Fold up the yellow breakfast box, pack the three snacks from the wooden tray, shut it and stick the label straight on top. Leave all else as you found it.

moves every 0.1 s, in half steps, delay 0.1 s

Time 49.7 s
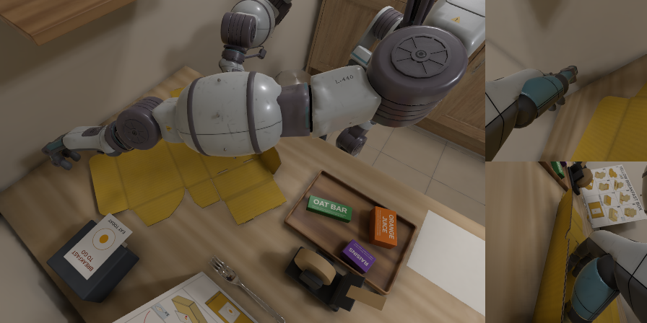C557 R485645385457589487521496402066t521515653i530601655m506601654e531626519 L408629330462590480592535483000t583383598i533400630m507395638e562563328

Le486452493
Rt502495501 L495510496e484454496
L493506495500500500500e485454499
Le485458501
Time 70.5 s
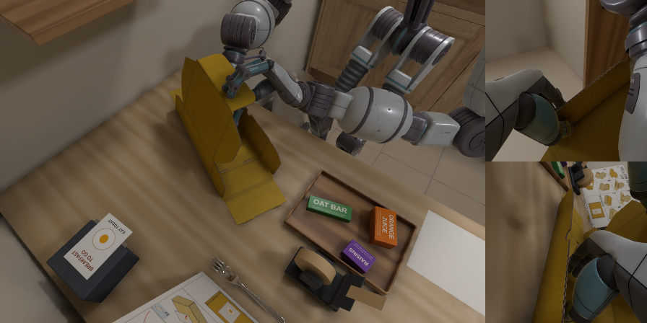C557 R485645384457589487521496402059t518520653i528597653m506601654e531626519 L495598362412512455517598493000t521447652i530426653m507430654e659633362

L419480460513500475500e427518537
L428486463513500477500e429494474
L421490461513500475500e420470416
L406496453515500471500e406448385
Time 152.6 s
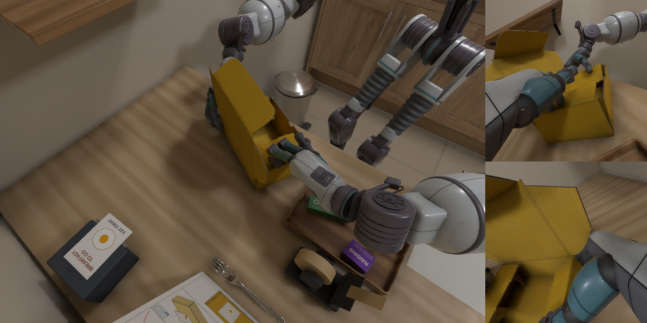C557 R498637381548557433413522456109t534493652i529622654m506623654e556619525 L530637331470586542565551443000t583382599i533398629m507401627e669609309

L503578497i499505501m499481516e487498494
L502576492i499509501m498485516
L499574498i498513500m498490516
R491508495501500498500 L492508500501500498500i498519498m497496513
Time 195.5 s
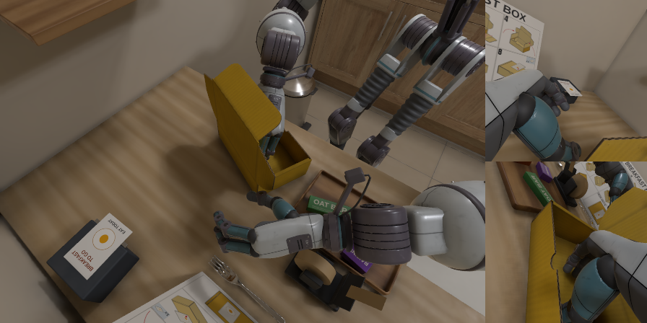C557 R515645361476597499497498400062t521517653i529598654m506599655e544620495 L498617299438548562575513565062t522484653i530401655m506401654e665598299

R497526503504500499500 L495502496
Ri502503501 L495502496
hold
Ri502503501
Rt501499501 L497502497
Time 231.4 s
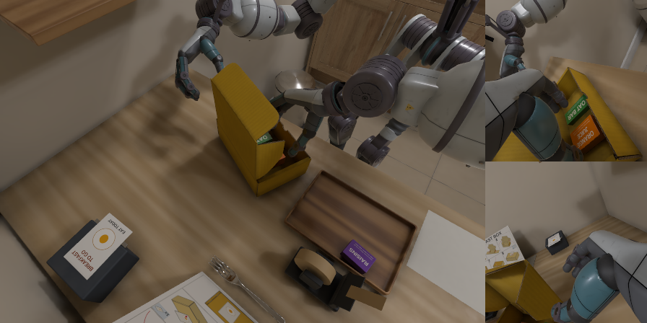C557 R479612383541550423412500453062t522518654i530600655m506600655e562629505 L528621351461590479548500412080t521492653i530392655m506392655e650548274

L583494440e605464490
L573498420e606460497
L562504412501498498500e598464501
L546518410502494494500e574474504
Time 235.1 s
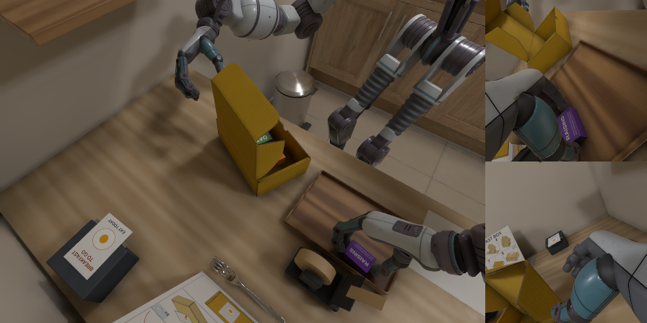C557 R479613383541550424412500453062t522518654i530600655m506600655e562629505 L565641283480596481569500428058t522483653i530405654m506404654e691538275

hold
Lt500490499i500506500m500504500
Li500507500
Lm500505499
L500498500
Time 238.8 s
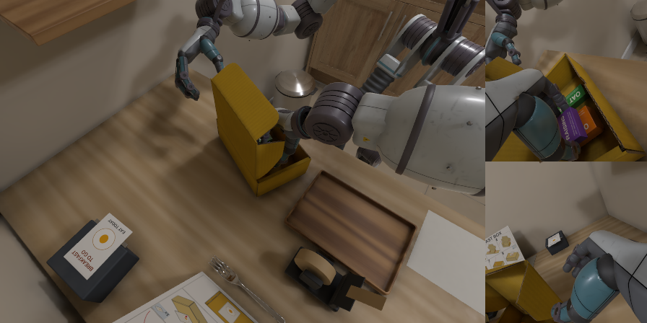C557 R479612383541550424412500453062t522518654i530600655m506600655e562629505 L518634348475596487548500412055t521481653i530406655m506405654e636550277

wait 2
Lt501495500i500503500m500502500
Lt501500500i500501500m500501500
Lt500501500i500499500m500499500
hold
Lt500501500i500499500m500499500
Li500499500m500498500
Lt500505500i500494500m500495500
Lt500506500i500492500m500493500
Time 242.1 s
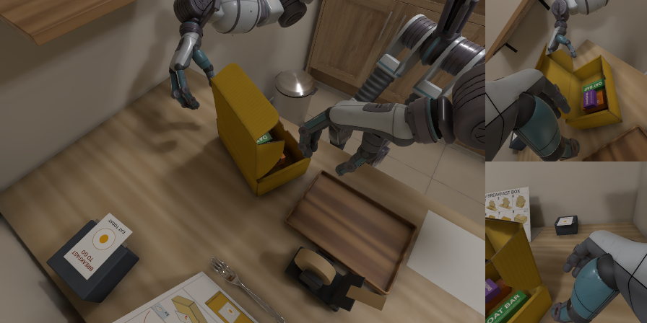C557 R474624387544576453434492426062t522518654i530600655m506600655e545619508 L543601320476597492580515442050t522478653i530407655m506407655e681533272

R496514499509488511500 L466434446530452490500
R498514499507488511500 L459436456528454490500
R499514498507488511500 L450440472528454492500e470484495
R501514496510488509500 L441448501530452492500
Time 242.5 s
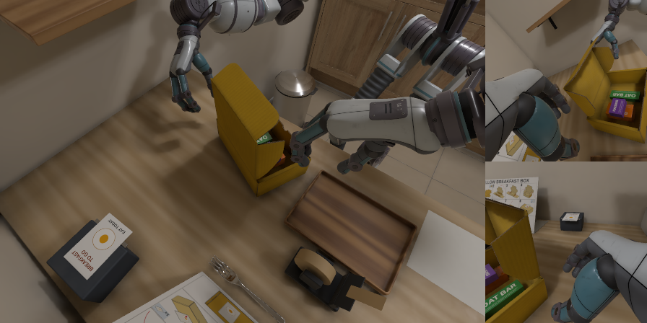C557 R474627387541582461441492420062t522518654i530600655m506600655e541616508 L536588311483598507595518476050t522477653i530407655m506407655e680530272

R501514496510488509500 L436458524530452492500
R503516497509488511500 L434476545528452492500
R501514496507488511500 L434482553528452492500
R507512490506490508500 L436486558530452492500e420508501
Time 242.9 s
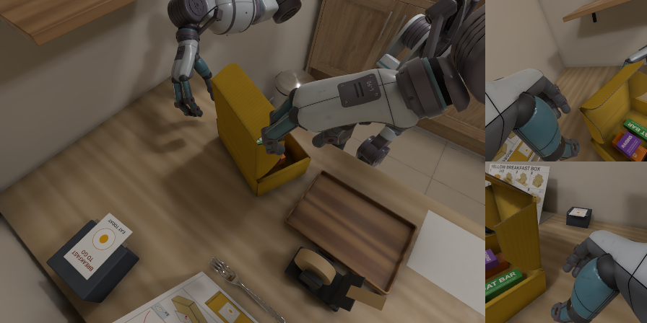C557 R474630387538588470449493414062t522518654i530600655m506600655e538614507 L523580317485596522598512513050t522477653i530407655m506407655e668530271

R515510486505494506500 L438486558528454492500e417506504
R518508482503496505500 L434486566523460494500e410508508
R517508484503494505500 L431490575518470495500e400512513
R517512484503494503500 L431504594511484497500e392514519
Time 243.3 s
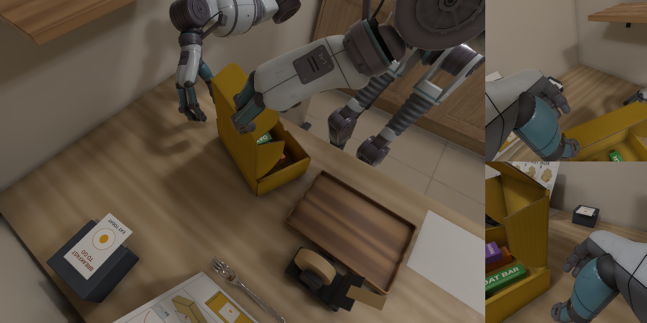C557 R476632384536590475453494412062t522518654i530600655m506600655e538614505 L509577330481592536590502543050t522477653i530407655m506407655e651531271

R515510486503496503500 L436512600
R509504490 L460508569
L485502527
R502498499 L502498501499498502500
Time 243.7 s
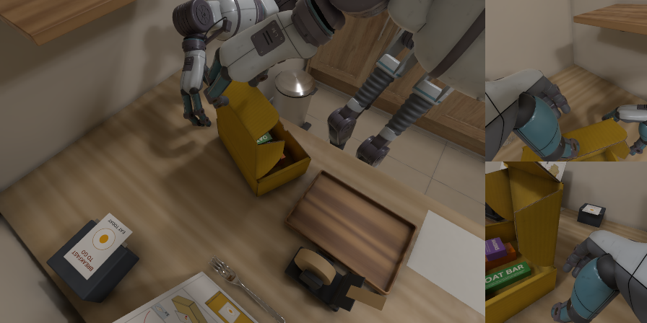C557 R479635382535591477456495410062t522518654i530600655m506600655e538614504 L498578346481591538588499547050t522477653i530407655m506407655e631534275

hold
hold
hold
hold
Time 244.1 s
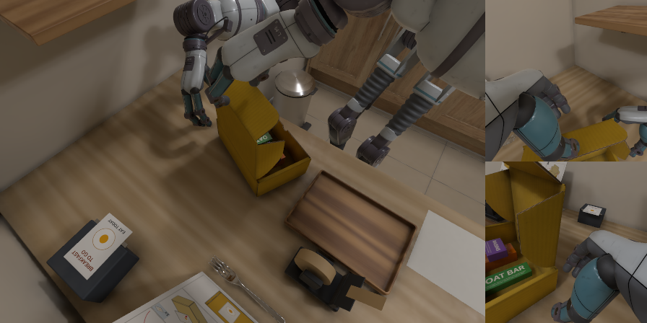C557 R479634381535591477456494410062t522518654i530600655m506600655e538614504 L499578346480591537588500548050t522477653i530407655m506407655e631534276

R499498502
R501496502 L500500500
hold
hold
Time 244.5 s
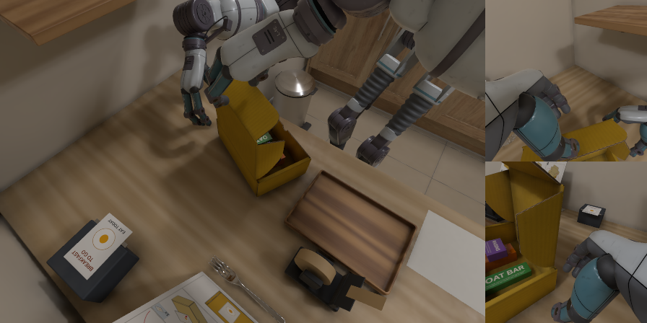C557 R479634382535591477456494410062t522518654i530600655m506600655e538614504 L499578346480591537588500548050t522477653i530407655m506407655e631534276

hold
R512508483
R525516468 L500504500
R533518466 L500518500501500496500
R532514476 L499532498504500493500
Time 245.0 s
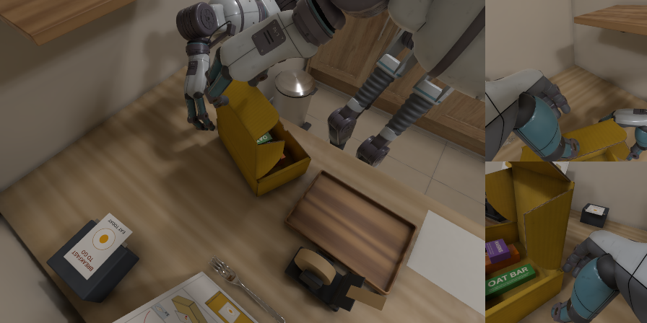C557 R482636378535591477456495410062t522517654i530600655m506600655e539615502 L499579346480591537588499548050t522477653i530407655m506407655e631535276

R522508488 L498540499505500491500
L498542499505500491500
R500500500 L498542501505500489500e491508503
L496544499505500489500e488506505
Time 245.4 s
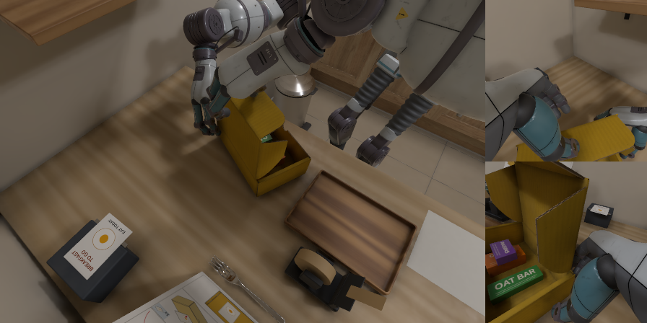C557 R486637376534591477456494410062t522517654i530600655m506600655e541617501 L499587346486590541588492547050t522477653i530407655m506407655e629537276

L497544497505500491500
L499542498504500493500
L500528500502500494500t499499500
L498510499501500498500
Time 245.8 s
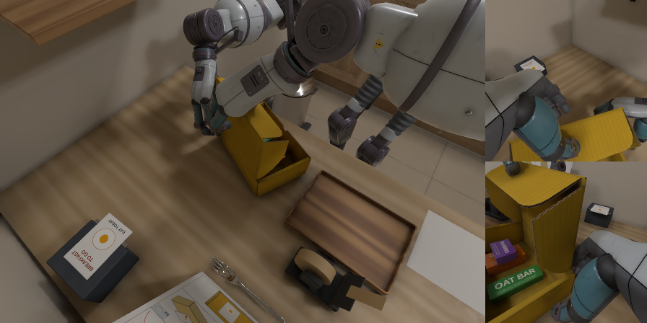C557 R486637376535591477456494410062t522517654i530600655m506600655e541617501 L498595346493589544587484547051t522478653i530407655m506407655e627539277

Lt498498500
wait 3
R501500498 Lt498498500
hold
Lt497498500
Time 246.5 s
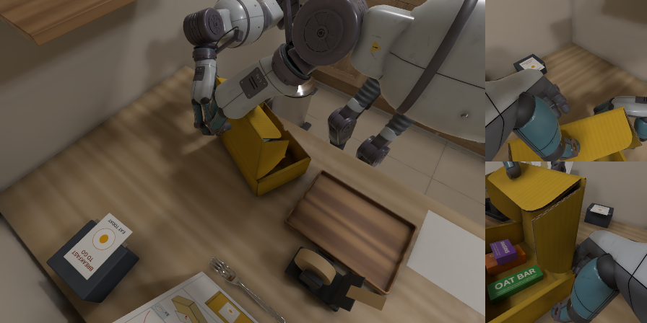C557 R486637376535591477456494410062t522517654i530600655m506600655e541617501 L498595346493589544587483547051t522478653i530407655m506407655e627540278

Lt497498499
hold
L500504500t497498499
hold
L509502505t499500500i500505500m500504500
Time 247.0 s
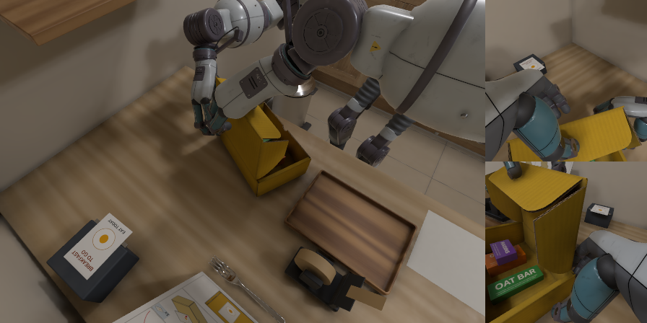C557 R486637375535591477456494410062t522517654i530600655m506600655e541617501 L498595346493589544587483547050t522477653i530407655m506407655e627540278

L527502515t499501501i500506500m500505500
L540504521497500503500t500501501i500506500m500505500
L545508522495500509500t500499500i500501500m500500499e534506492
L543512524486502512500t500495499i500502499m500500499e527506494
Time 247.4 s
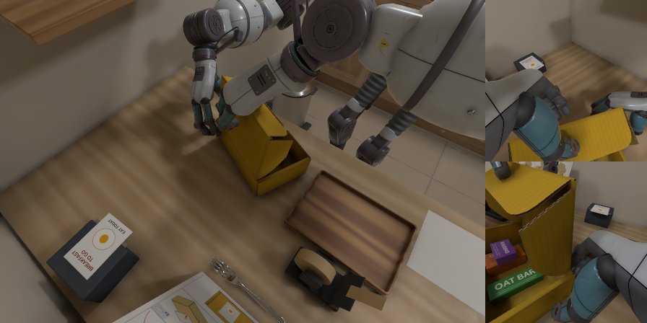C557 R486637375535591477456494410062t522517654i530600655m506600655e541617501 L503596348493590544587484547045t522478653i530413655m506411655e630541277

L540516527473502513500t500494499i500502499e509508499
L537520528463502512500t499495499i500504499m500503500e493510504
L535524530459500510500e481514509
L530524526463498512500e476518511
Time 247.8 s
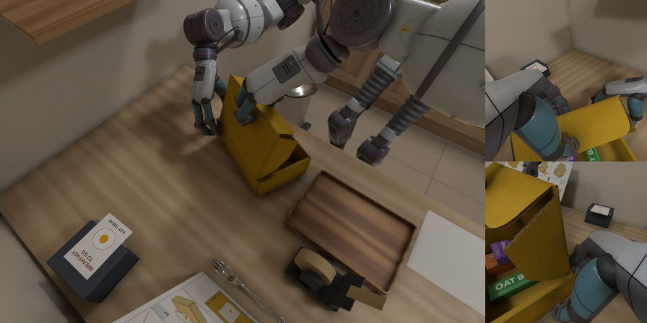C557 R486637375535591477456494410062t522517654i530600655m506600655e541617501 L511599352485595529588499548042t522475653i530414654m506411654e632542276

L523524520470498510500
L518522516477498508500t500496500i500502500
L515518513477498508500
L512516510482498505500
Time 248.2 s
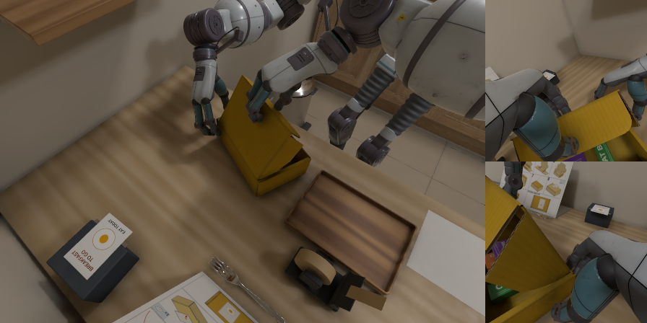C557 R486637375535591477456494410062t522517654i530600655m506600655e541617501 L516603356478597507587516547041t522475653i530415654m506412654e628546278

L506510506
hold
L500504500500500500500
hold
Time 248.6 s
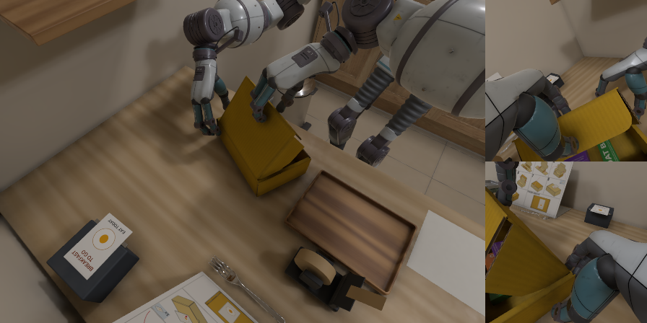C557 R486637375535591477456494410062t522517654i530600655m506600655e541617501 L517605357476597499586522546040t522474653i530415654m506412654e626548279

hold
L505510504491498503500
L510518509483496507500
L513524512478496510500t500495500i500504500m500502500
L514524510478496512500e474524515
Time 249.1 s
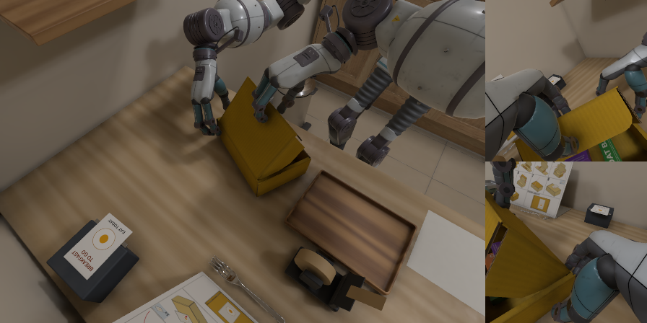C557 R486637375535591477456494410062t522517654i530600655m506600655e541617501 L518606357473596493585527546040t522474653i530415654m506413654e624550280

L515530511480498519500e487532515
L517534512482498526500e500542515
L518534510482500530500e506550514
L516534509482500530500e506548514
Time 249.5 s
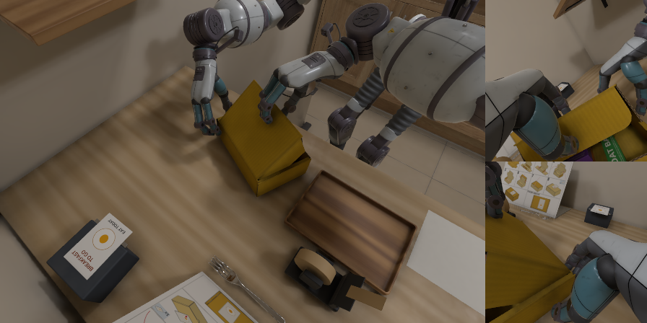C557 R486637375535591477456494410062t522517654i530600655m506600655e541617501 L521611359461590480579544543038t522473653i530416655m506414654e622556283

L515534507486500525500t501493499i500505499m500502500
L511528505490500520500
L511528505491500514500
L509524505495500511500
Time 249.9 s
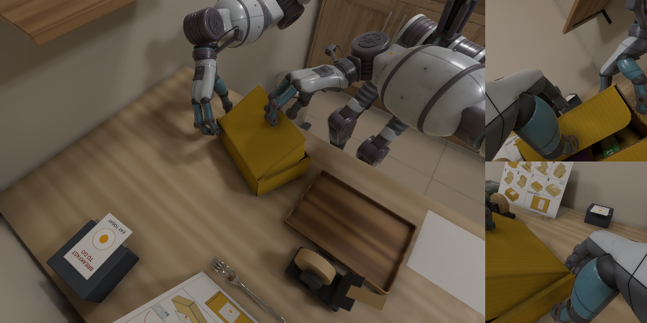C557 R486637375535591477456494410062t522517654i530600655m506600655e541617501 L524616360446579471570561538036t522472653i530417654m506415654e624565286

L507518504499500502500
L507512504505500491500
L507506504509500484500e497488495
L507504504510500482500e496484493
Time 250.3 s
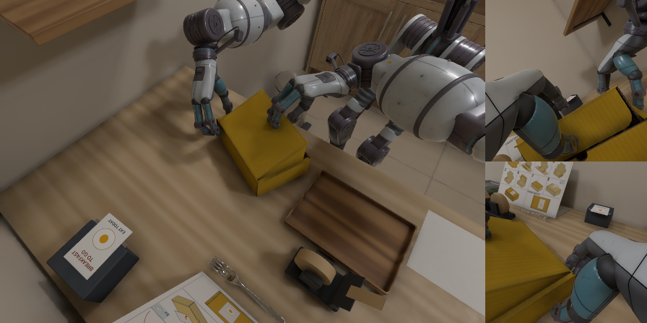C557 R486637375535591477456494410062t522517654i530600655m506600655e541617501 L525620361445578470569563537035t522471653i530417654m506415654e624568287

L509504505510500480500m500502499e498484493
L509502505510500480500t500496499e500486494
L507502504510500480500t500495499i499505499m500503499e499486496
L507506504510500480500m500502500e499486496
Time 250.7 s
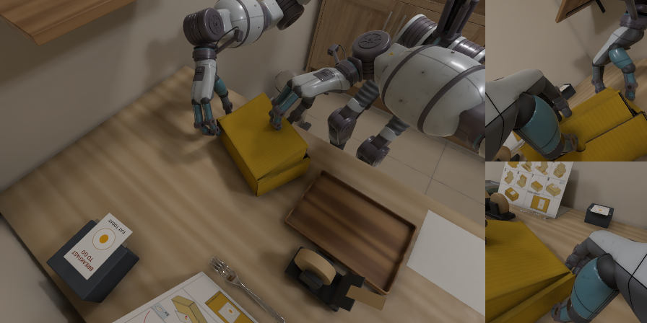C557 R486637375535591477456494410062t522517654i530600655m506600655e540617501 L527621362456587476576550541031t523468653i530418654m506416654e624565286

L505504504510500480500t499498500e499484496
L506506502510500480500i500503500m500502500
L502504501508500488500t499502501i501496501m500499501
L500502500504500495500m500499501
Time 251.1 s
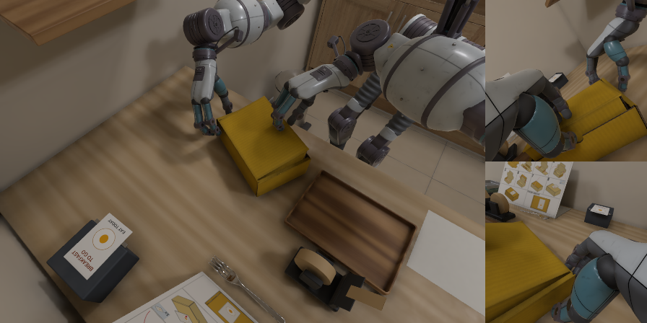C557 R486637375535591477456494410062t522517654i530600655m506600655e541617501 L529622364469593483582536544026t522465652i529420654m506418654e624562285

L500502500
L500500500i500499500
L500504500505500491500
L502512499511500478500i500501500
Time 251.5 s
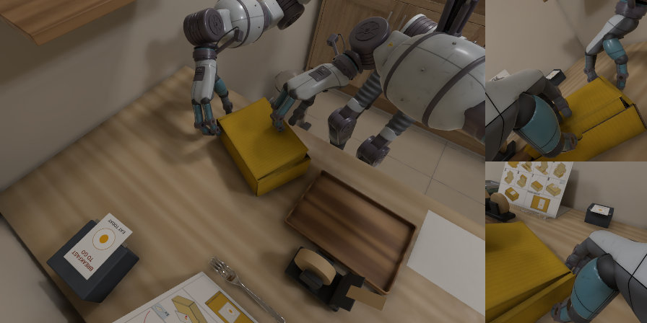C557 R486637375535591477456494410062t522517654i530600655m506600655e541617501 L530622364471594484583533545031t521468653i530416655m506417655e624562285

L502516499514500475500
R500502500 L502520501513500479500e497486497
L502520501509500486500
L502518501m500501499
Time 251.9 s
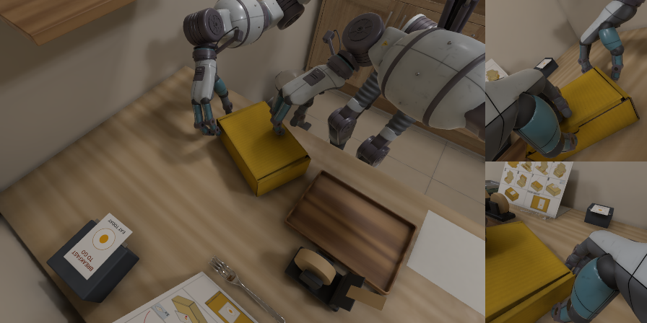C557 R486637375535591477456494410062t522517654i530600655m506600655e541617501 L531626364485599492587517547031t521468653i530417655m506416655e624560284

L502514501
hold
hold
hold
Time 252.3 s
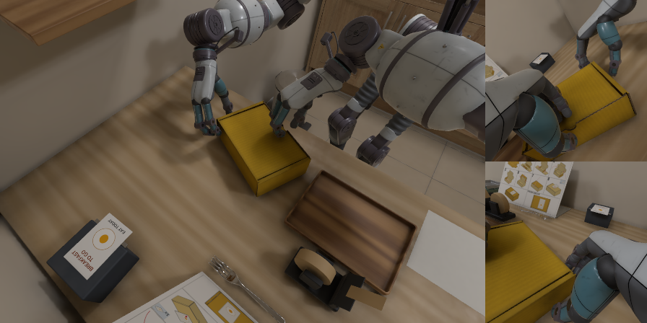C557 R486637375535591477456494410062t522517654i530600655m506600655e541617501 L531628364487599493587514547031t521468653i530417655m506417654e624560284

R480490517t499502500i500497500m500498500 L504478501i500501499
R460480534t499506500i500494500m500494500 L508456502501504498500
R449474545t500509500i500491500m500491500 L497454489499522498500e522452475
R453476536499500504500t500511500i500490500m500490500 L488478471497544495500i500499500e548438465
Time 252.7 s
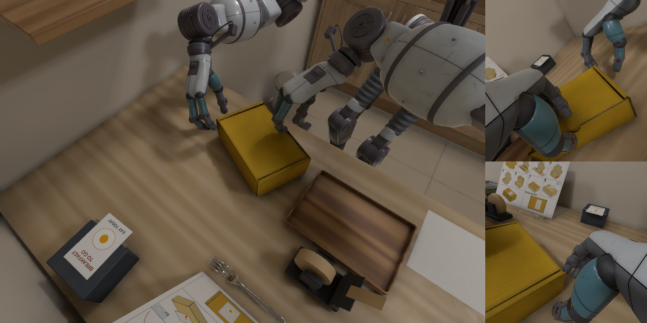C557 R481635380535591477456494410054t521521654i530595655m506596655e539615503 L532622364488599494588514545030t521468653i530418654m506417654e624558283

R458470487491506516500t500504500i500494500m500495500 L480492456497558495500e567432460
R464462433480512530500t500503500i500495500m500495500 L480498450499564496500e567430464
R470464401474516536500m500499500 L478500447499568496500e557430471
R468462398474518538500t500507498i500495499m500497499 L478500449500568494500e540426479
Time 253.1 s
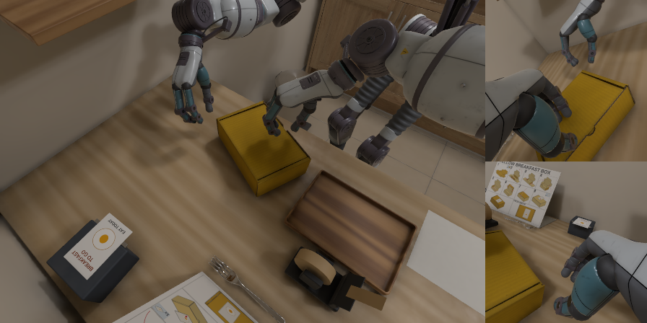C557 R472628374521592467453480414039t521528654i529586655m506587655e537615502 L528621356489599496599511506030t521468653i530417654m506417654e634545276

R471464403474518538500t500501500i500499500m500499500 L477498453499564496500e519424487
R473468410474518536500t500501500i500501500 L476500455501560496500e494414494
R478478422479514529500t500498500 L481502461501552496500
R481478438484512524500 L483496468501540498500
